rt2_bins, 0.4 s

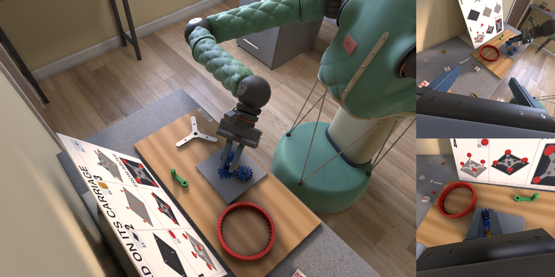R 724 218 91, 54 51 -67, 68 -73 0, 16. L 523 604 251, 62 -53 -57, -65 -76 0, 110. Camera 913 569 757, -21 -55 -81, -93 36 -1

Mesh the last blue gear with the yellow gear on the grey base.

0 134 119 125 128 128 128 254 128 128 128 128 128 128 0
